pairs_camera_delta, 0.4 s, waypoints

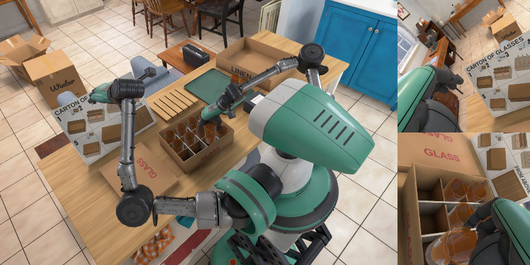R 52 -16 1175, 6 66 75, -100 4 5, 33, tips 15 14 124, 15 78 125, 7 45 63, -10 43 56, -22 42 50. L -284 -84 857, -16 51 84, 78 59 -21, 96, tips 15 12 123, 21 -106 124, 4 -106 125, -13 -107 122, -28 -104 102. Base. Camera 1029, -5 -66 -75

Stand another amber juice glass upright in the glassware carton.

R: position x=+4 y=+39 z=+44 rotation rx=-0.1 ry=-0.4 rz=+0.3 grip=-16 thumb thumb_x=+1 thumb_y=+14 thumb_z=-1 index index_x=+1 index_y=-13 index_z=-1 middle middle_x=+0 middle_y=+0 middle_z=+0 ring ring_x=+0 ring_y=+0 ring_z=+0 little little_x=+0 little_y=+0 little_z=+0 | L: position x=+0 y=+0 z=+0 thumb thumb_x=+0 thumb_y=+0 thumb_z=+0 | base forward=+0 left=+0 turn_left=+0.0
